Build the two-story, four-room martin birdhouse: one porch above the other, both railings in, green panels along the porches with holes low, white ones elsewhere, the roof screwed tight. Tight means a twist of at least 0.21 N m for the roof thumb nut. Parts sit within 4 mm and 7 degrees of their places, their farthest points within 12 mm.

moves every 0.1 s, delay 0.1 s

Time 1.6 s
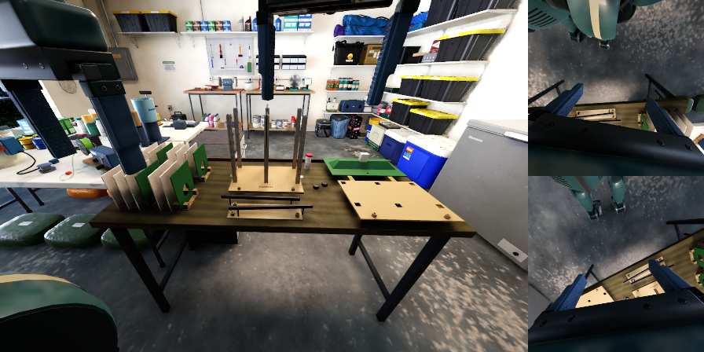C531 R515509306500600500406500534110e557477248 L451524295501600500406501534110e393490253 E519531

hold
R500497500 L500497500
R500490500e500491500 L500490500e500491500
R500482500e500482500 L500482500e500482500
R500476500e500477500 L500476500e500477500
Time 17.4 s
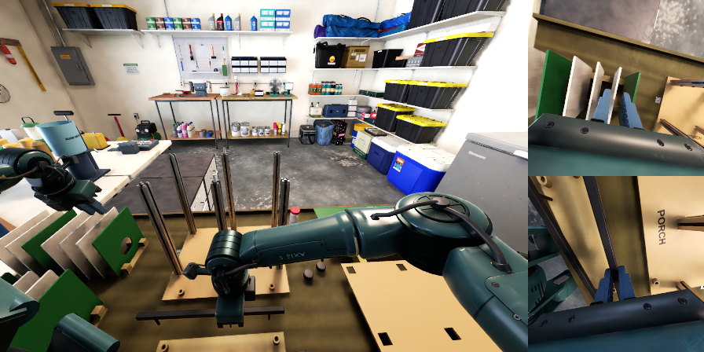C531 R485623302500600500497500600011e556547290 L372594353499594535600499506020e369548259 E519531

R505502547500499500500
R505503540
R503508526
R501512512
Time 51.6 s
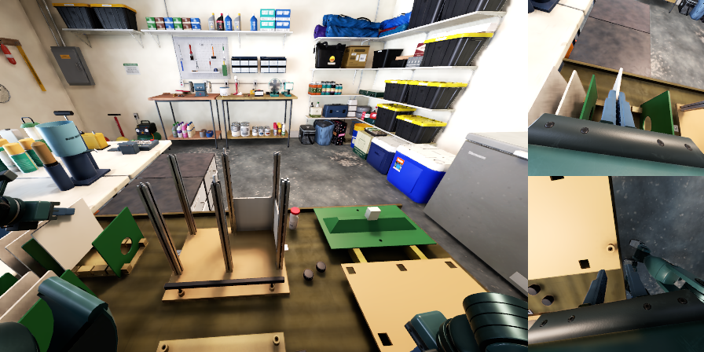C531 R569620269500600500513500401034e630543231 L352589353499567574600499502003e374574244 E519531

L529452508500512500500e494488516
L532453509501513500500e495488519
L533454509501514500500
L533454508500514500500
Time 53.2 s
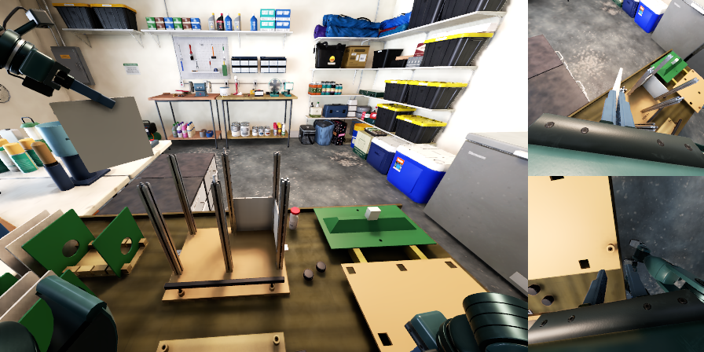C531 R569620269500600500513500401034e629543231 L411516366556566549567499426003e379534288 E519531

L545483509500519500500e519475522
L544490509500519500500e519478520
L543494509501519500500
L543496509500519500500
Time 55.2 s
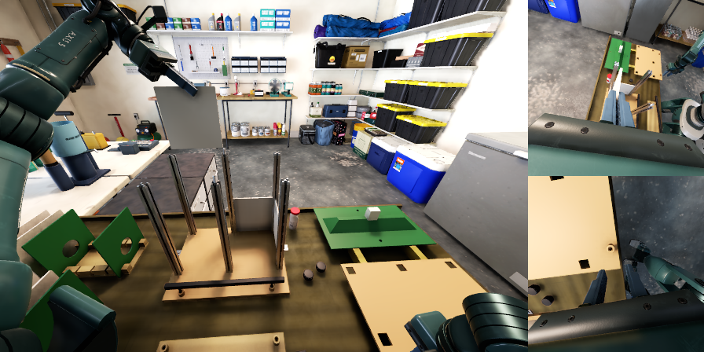C531 R569620269500600500513500401034e629543231 L456514374575566504505500400003e405520311 E519531

L500513500
L500514500
L500512500
L500507499
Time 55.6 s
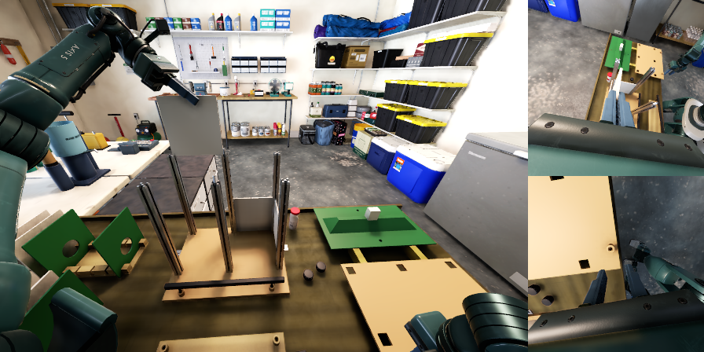C531 R569620269500600500513500401034e629543230 L456520374575566504505500400003e402524310 E519531

hold
L500500500
hold
L500502500500500500506
L500512500
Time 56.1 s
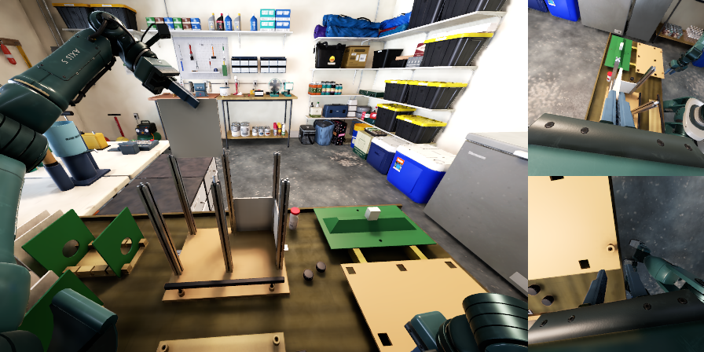C531 R569620269500600500513500401034e629543231 L456520374575566504505500400003e401524310 E519531

L500524500e489510495
L500538500e485515493
L499548501
L499551500
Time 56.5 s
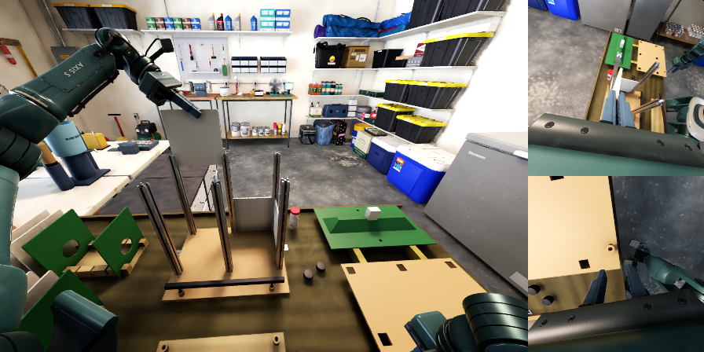C531 R569620269500600500514500401034e629543230 L456532374575566504505500400004e395531307 E519531

L500548500499500501500
L500538500499500505500
L499528500498501510500
L499522499498501515500
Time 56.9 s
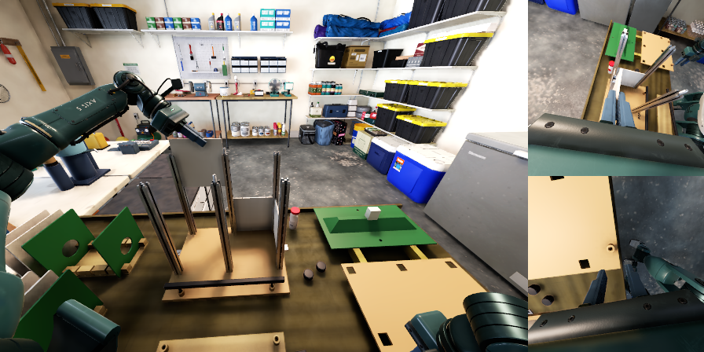C531 R569620269500600500514500401034e629543230 L456550375573569503505499400004e393536306 E519531

L499521499497501518500
L499521499496501519500
L498521499495501520500
L498520499495501520500
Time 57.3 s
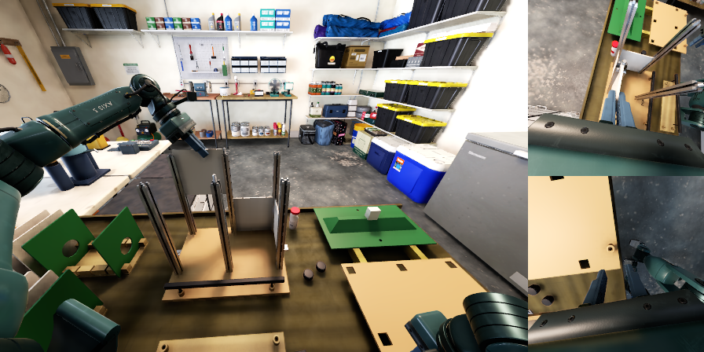C531 R569620269500600500513500401034e629543231 L456558375554584501505498400004e397533309 E519531

L498520499495501519506e516489510
L498520499496501518500
L498519500496501519500
L498519500495501519500
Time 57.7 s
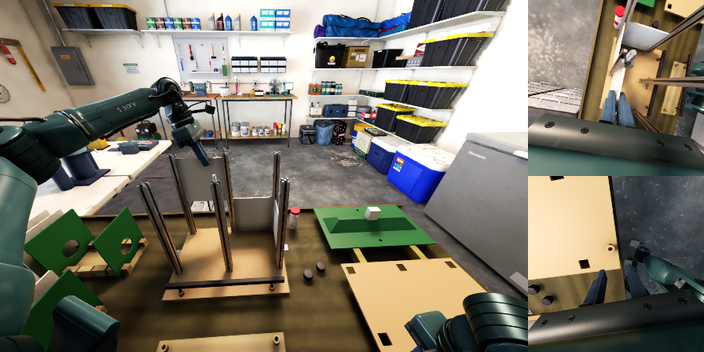C531 R569620269500600500514500401034e629543231 L455566374529596497505495400005e403530313 E519531

L498519500495501518500
L498520500496501515506
L498523500497500512500
L499532500497500507500
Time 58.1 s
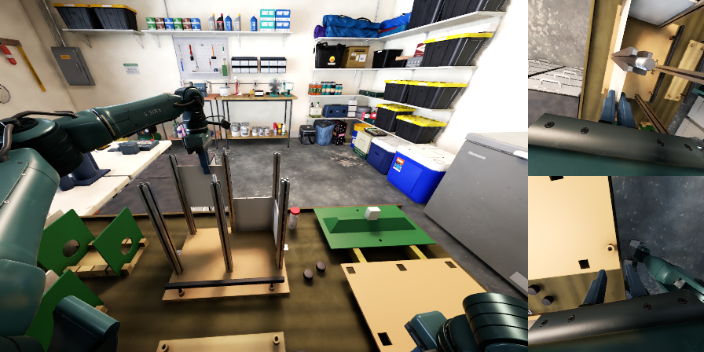C531 R569620269500600500513500401034e629543231 L454574374505600493505492400006e410529317 E519531

L500542500
L500550500
L500551500
L500543500
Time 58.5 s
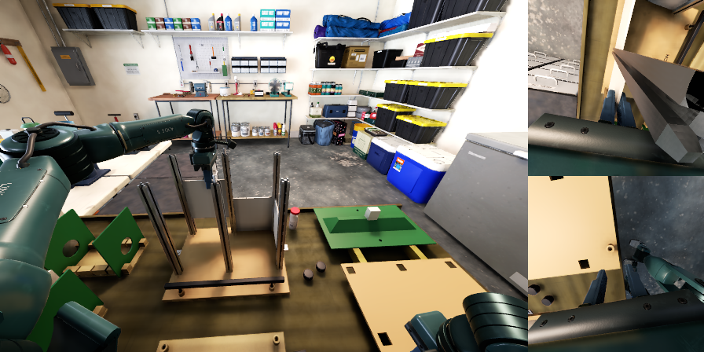C531 R569620269500600501514501401034e629543231 L454592374501600491505491401006e409536319 E519531

L500532500499500499506
L500521500
L500514500498500500510
L500506500498499500508
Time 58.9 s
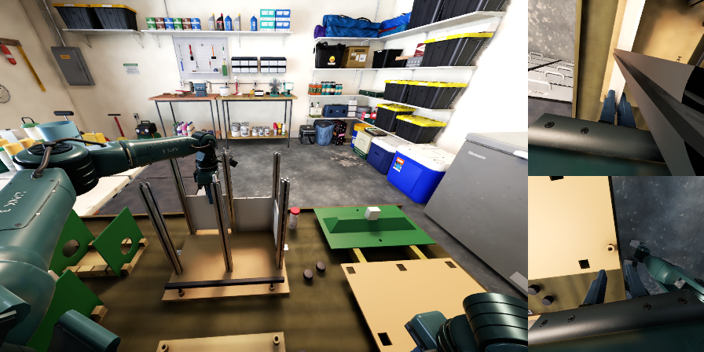C531 R569620269500600500514500401034e629543231 L454604374501600492505492400010e409540319 E519531

hold
hold
hold
hold
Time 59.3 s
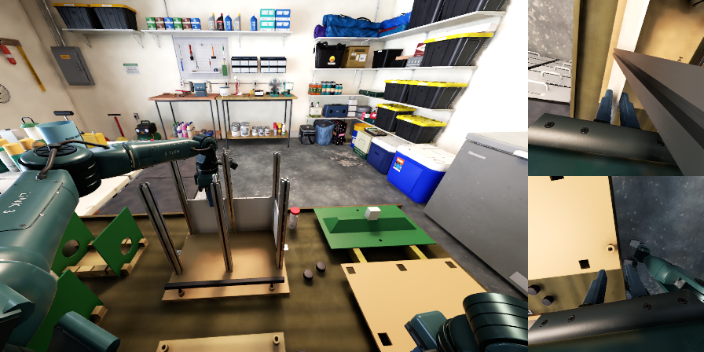C531 R569620269500600500513500401034e629543231 L454605374501600490506490401014e410540319 E519531

L501488500
L501474500e500486498
L500459500
L500450500
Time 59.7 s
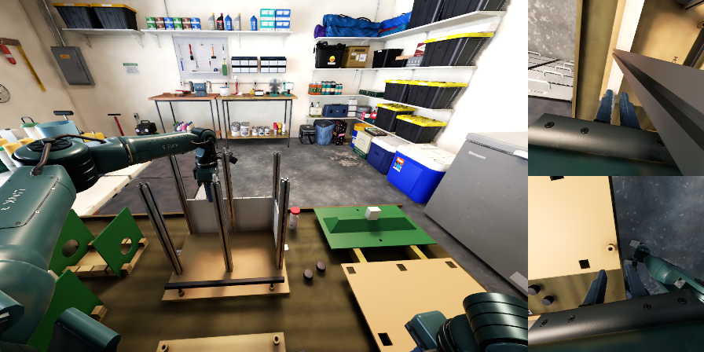C531 R569620269500600500513500401034e629543230 L454595374501600490506490401014e410536318 E519531

L500445500
L500445500
L500445500
L500446500
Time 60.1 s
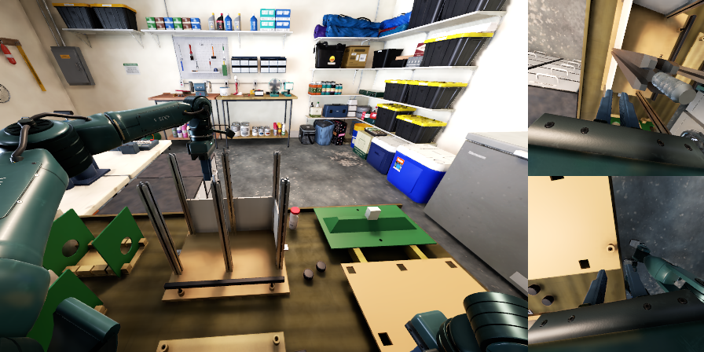C531 R569620269500600500513500401034e629543230 L454572374501600491506490401014e412528318 E519531

L500446500
L500449500
L500459500e513477498
L500472500e510479496
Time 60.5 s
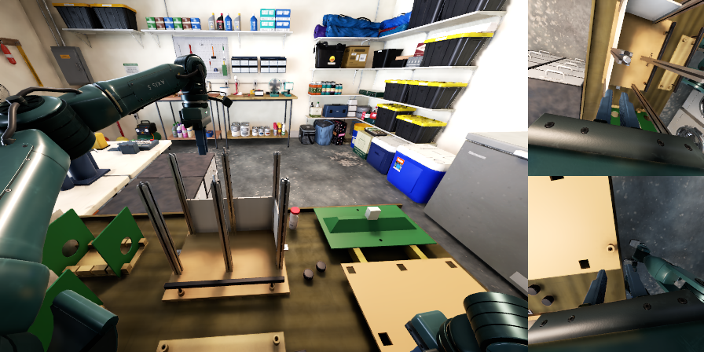C531 R569620269500600500514500401034e629543231 L454551374501600490506490401014e417519317 E519531

L500486500e506488497
Le502497499
hold
hold
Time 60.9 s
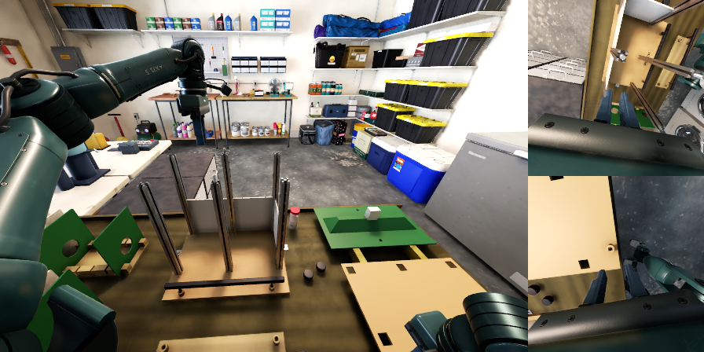C531 R569620269500600500514500401034e629543230 L454548374501600490506490401014e418516317 E519531

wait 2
B500499503
B501496514
B502493529
B504489544
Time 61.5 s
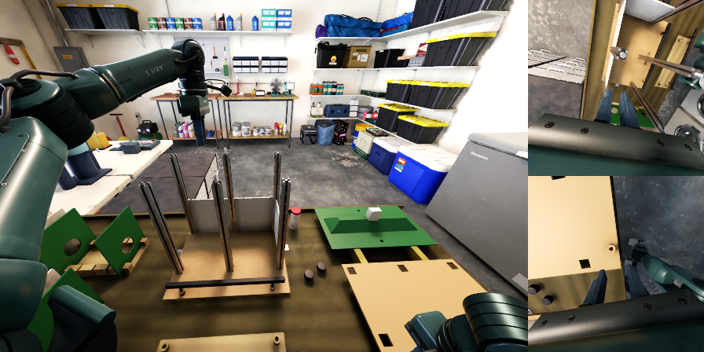C531 R569620269500600500513500401034e630543232 L454548374501600490506490401014e418516316 E519531

B506486557
B507483566
B507481572
B507481574
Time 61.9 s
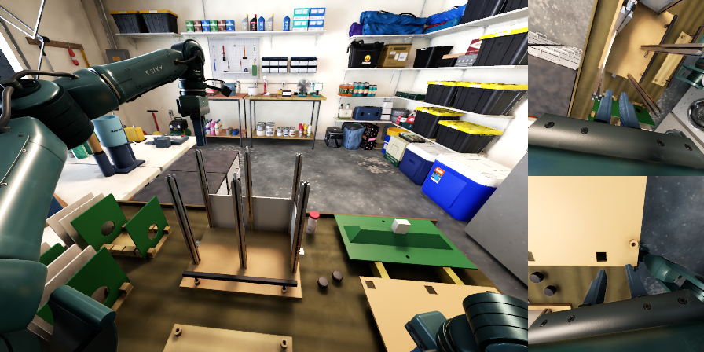C531 R569620269500600500514500401034e630543234 L454548374501600490506490401014e417516314 E519531

B507482573
B507483568
B506485559
B505488548
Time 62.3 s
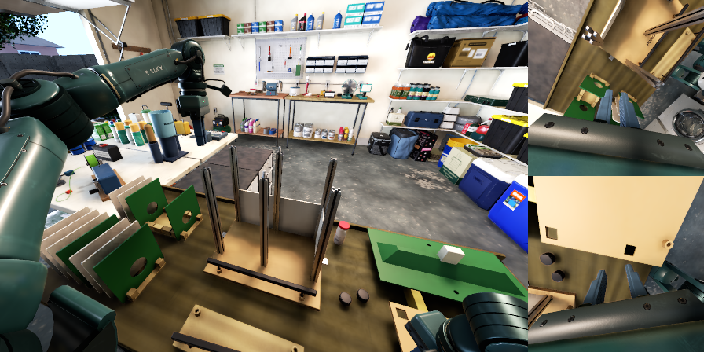C531 R569620269500600500514500401034e630543233 L454548374501600490506490401014e417516315 E519531

B503492534
B502495519
hold
hold
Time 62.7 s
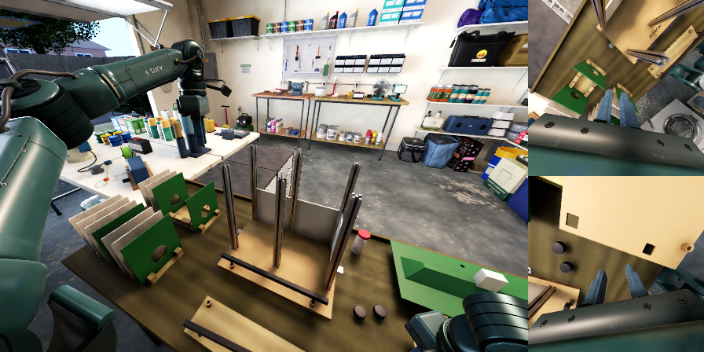C531 R569620269500600500513500401034e630543231 L454548374501600490506490401014e418516317 E519531

hold
hold
hold
hold
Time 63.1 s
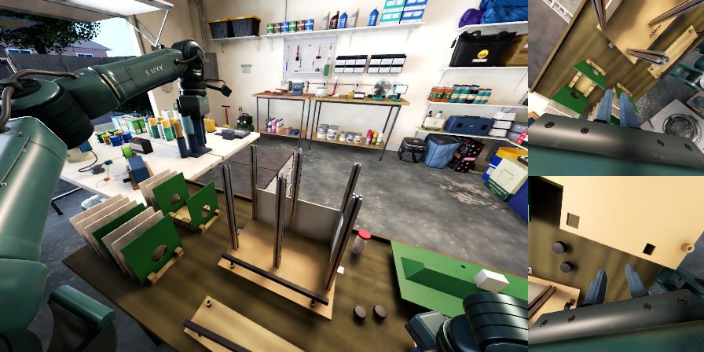C531 R569620269500600500514500401034e629543230 L454548374501600490506490401014e418516317 E519531

hold
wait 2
L494506496500496499506
L487513492501491497500
L480520489502486495500
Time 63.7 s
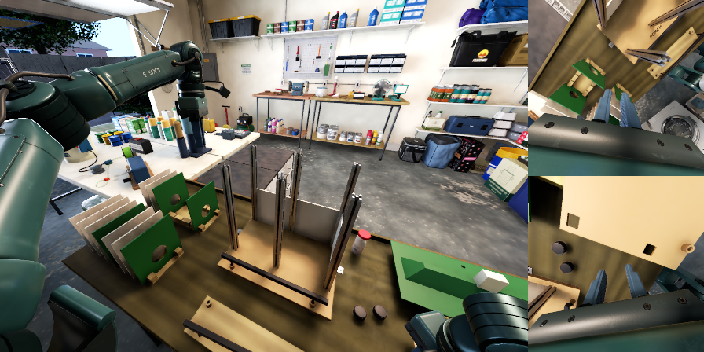C531 R569620269500600500514500401034e629543230 L451550372503600491512491401020e413518315 E519531

L477523487503484495500
L476525486503483495500
L476524486503483495500
L475524486503483495500
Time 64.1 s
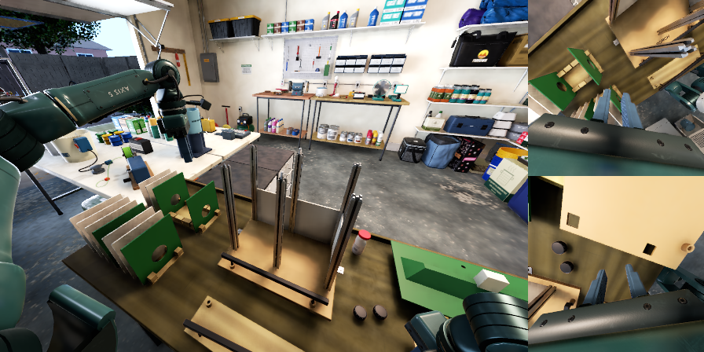C531 R569620269500600500514500401034e629543230 L442560367512599497535493406020e397526307 E519531

L475524486503483496500
L475525486503483496500
L475525487504483496500
L475525487505483496500
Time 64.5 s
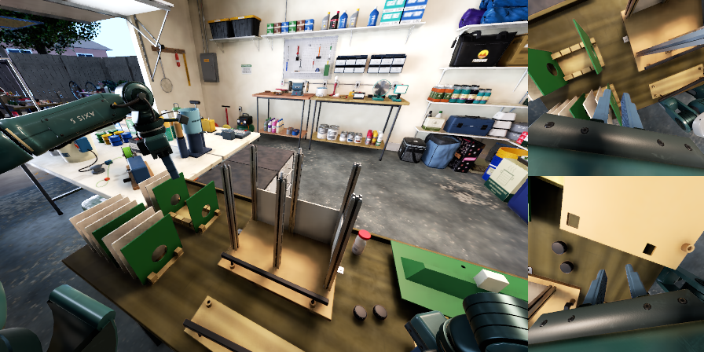C531 R569620269500600500513500401034e629543230 L431571361518598506556495418020e384535295 E519531

L475524487505482497500
L474524486504483497500
L474524487504483497500
L474525487505483498500
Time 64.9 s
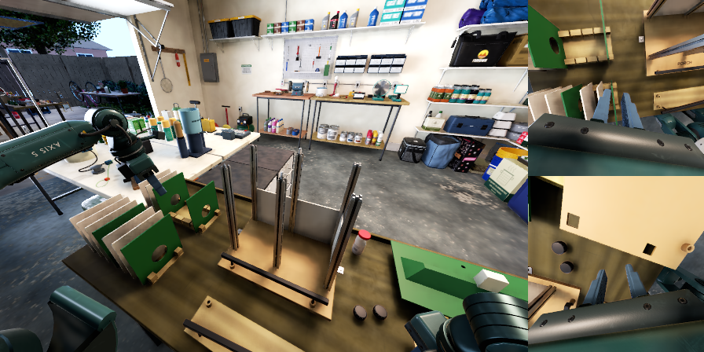C531 R569620269500600500513500401034e629543230 L420581356519597518575497434020e375545282 E519531

L474524487505483498500
L474525487505483498500e491523465
L476525488505485499500e494523468
L484524492504490499500e497515477
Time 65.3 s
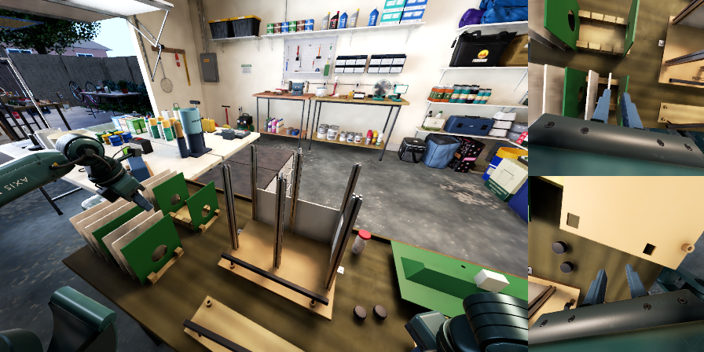C531 R569620269500600500513500401034e629543231 L409592351516594529589499454020e371554267 E519531

L493522497502495500500
L498514499
hold
hold
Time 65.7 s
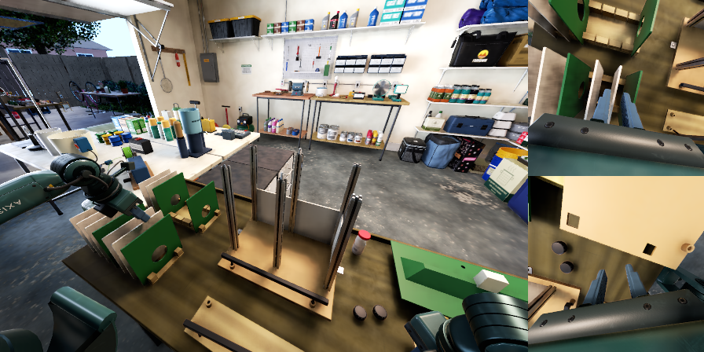C531 R569620269500600500513500401034e629543231 L407598350515594532591500458020e370556264 E519531

L500500500
L500502500499500500496
L500509501
L500516501
L499519501
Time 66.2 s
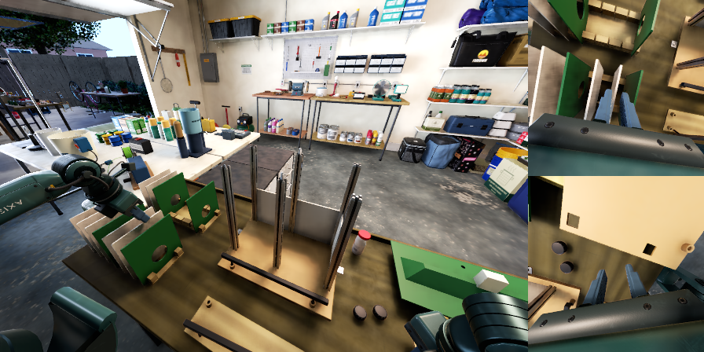C531 R569620269500600500513500401034e629543231 L407600350515594531591499458016e370555264 E519531

L499517500
L500510500
L500503500
hold
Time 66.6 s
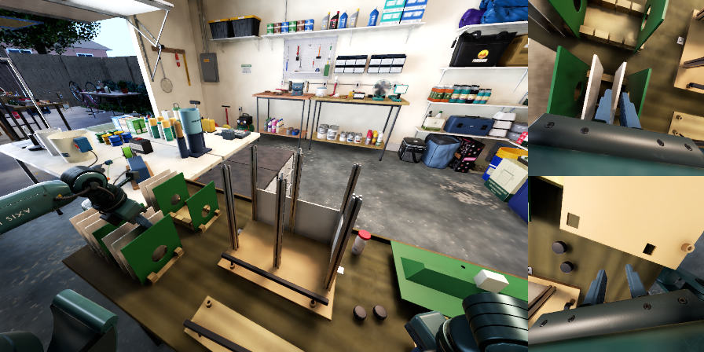C531 R569620269500600500514500401034e629543231 L407606350515594531591499458016e370555264 E519531

L500500500500500500484
hold
hold
hold
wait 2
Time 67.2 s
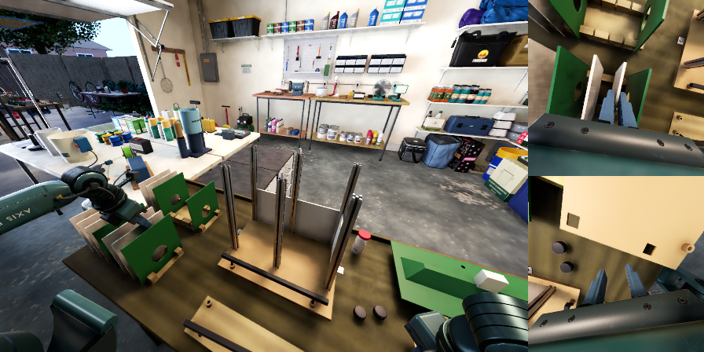C531 R569620269500600500513500401034e629543231 L407606350515594531591500458004e370555264 E519531

hold
hold
L500492500
L500482500
L501469500e501504503
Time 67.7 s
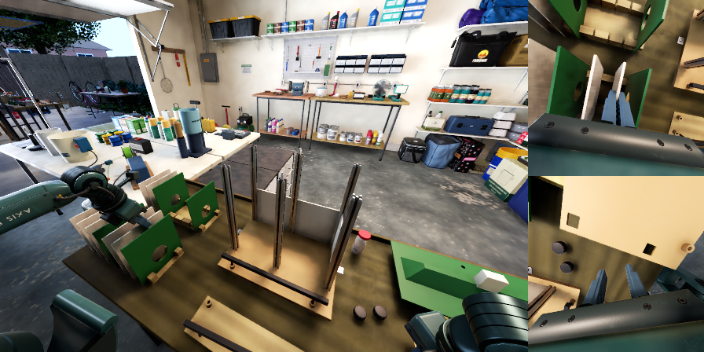C531 R569620269500600500513500401034e629543231 L407604350515594531591499458003e370555264 E519531

L502459500e501501506
L504450500e501497509
L506445500
L509443501
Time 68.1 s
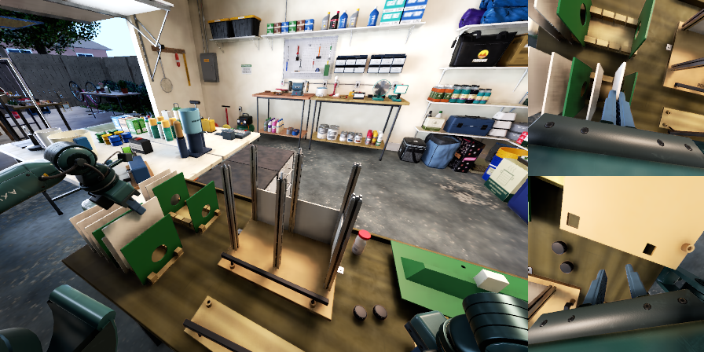C531 R569620269500600500514500401034e629543231 L408586350515594531591499458003e371554268 E519531

L511444502
L516445502
L521447502
L529452503
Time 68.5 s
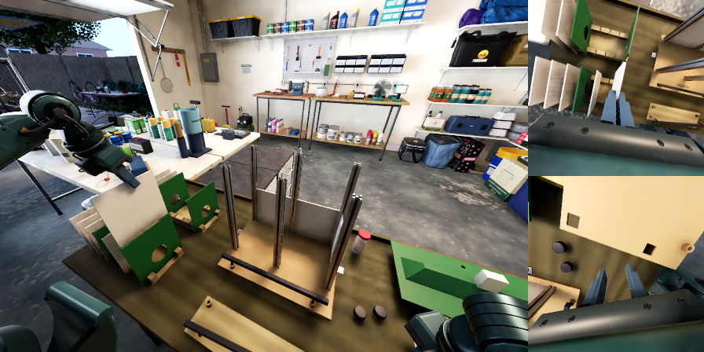C531 R569620269500600500513500401034e629543231 L414562350515594531591499458003e374546278 E519531

L536457504
L541460505
L543462505e520467528
L543462505
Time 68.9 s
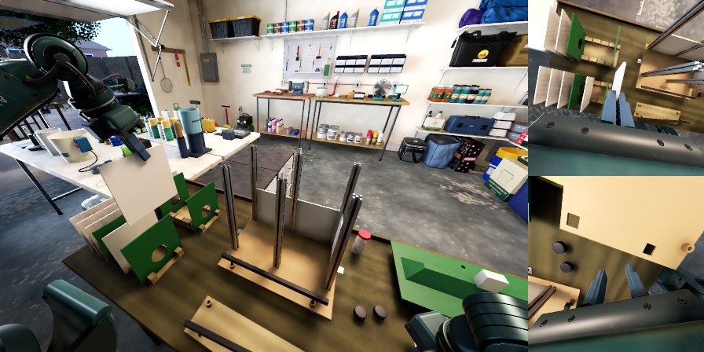C531 R569620269500600500513500401034e629543231 L429544352515594530591499458003e381533291 E519531

L543462504
L543463504
L543463505
L544463505
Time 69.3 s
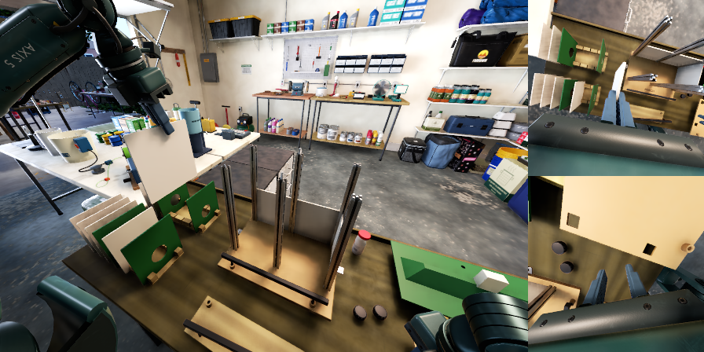C531 R569620269500600500513500401034e629543231 L447528353515594530591499458003e393519301 E519531

L546465505e538466515
L549471505e540468513
L552478505e542473512
L554486506
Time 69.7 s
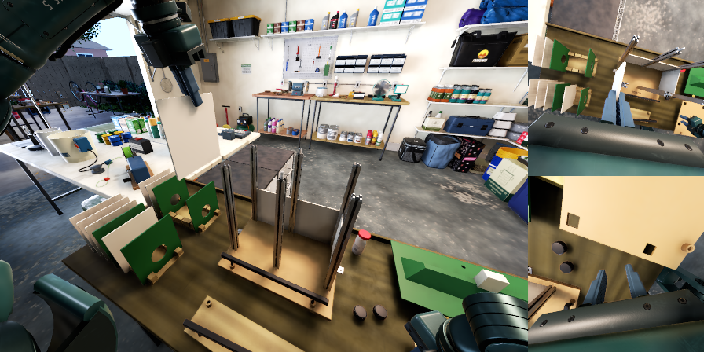C531 R569620269500600500514500401034e629543231 L467515355515594530591499458003e410506307 E519531

L556492506
L557495506
L557496506
L557496506
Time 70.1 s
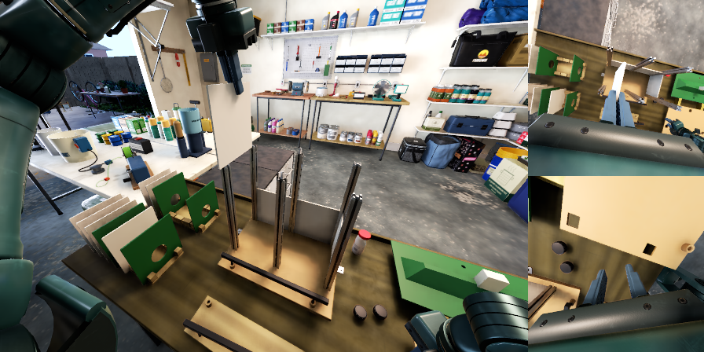C531 R569620269500600500514500401034e629543230 L491511357515594530591499458003e430500311 E519531

L556495506500500500500
L554496506
L548497505
L533503503
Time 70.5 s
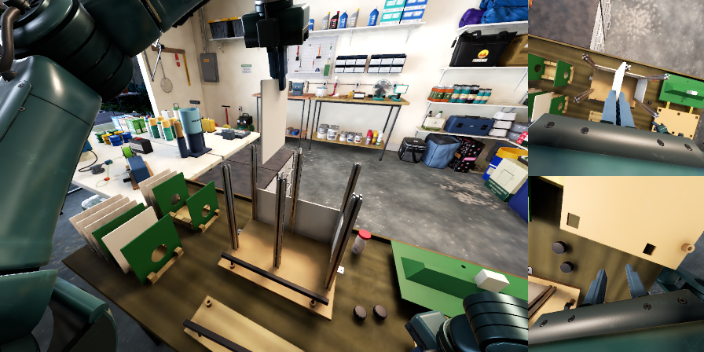C531 R569620269500600500513500401034e629543230 L514509360515594529591499458003e454497311 E519531

L517509502
L505508502
hold
hold
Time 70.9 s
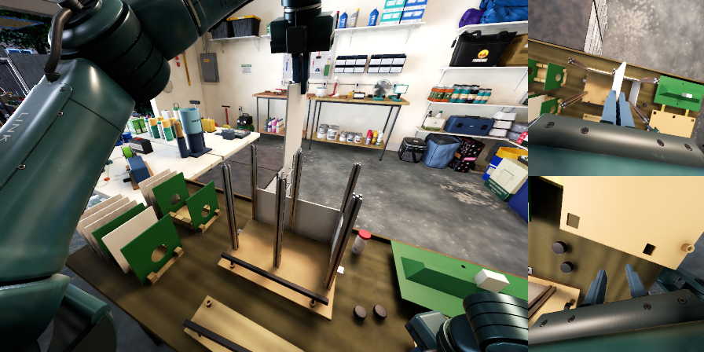C531 R569620269500600500514500401034e630543230 L521512361515594530591499458003e457498311 E519531

hold
L500502500
L500504500
L501506500500501500500
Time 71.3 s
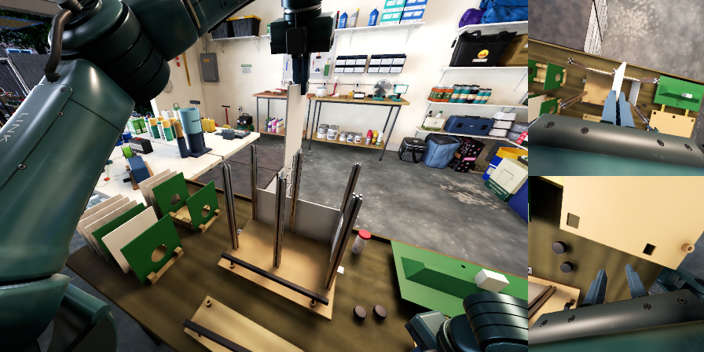C531 R569620269500600500514500401034e629543230 L521512360515594530591499458003e457498311 E519531

L501506500
L500508500
L500510500
L500512500
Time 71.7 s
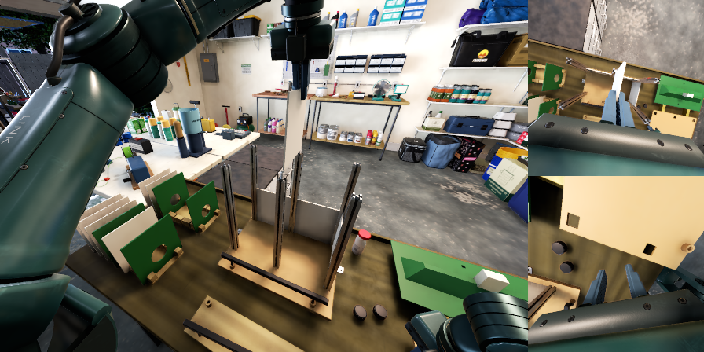C531 R569620269500600500513500401034e629543230 L521516361515594530590499457003e455500313 E519531

L500512500
L499513500
L500512500
L500507500
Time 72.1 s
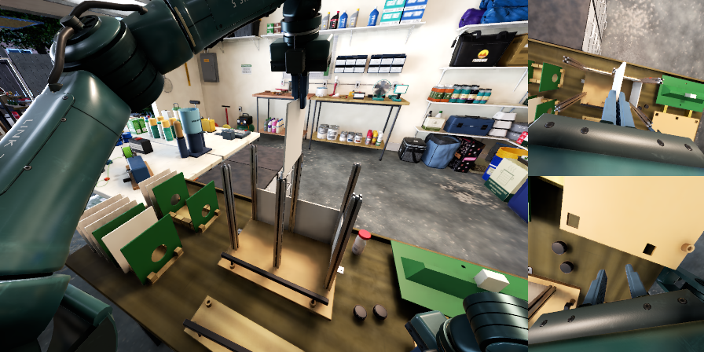C531 R569620269500600500513500401034e629543230 L521521361515594530590499457003e452502314 E519531

hold
hold
hold
hold
L500512500500500500506e493501501
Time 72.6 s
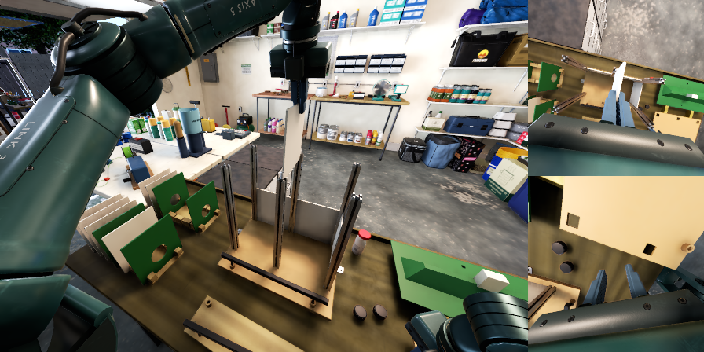C531 R569620269500600500513500401034e629543230 L521522361515594530590499457003e452502315 E519531

L500525500
L500540500
L500549500
L500553500
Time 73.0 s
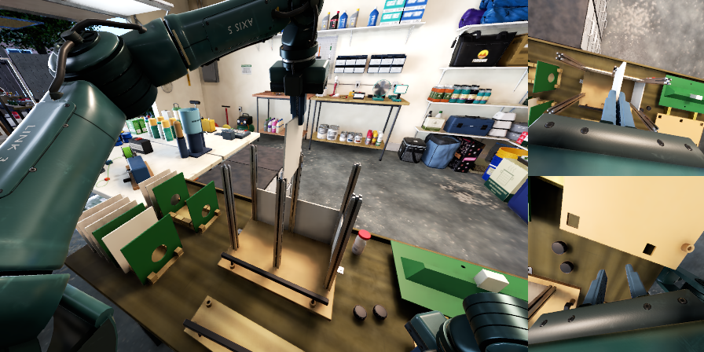C531 R569620269500600500513500401034e629543231 L522534361515594530590499457003e446507318 E519531

L500551500499500500500
L500547499494500501500
L500543498488500502500
L500542497484501503500
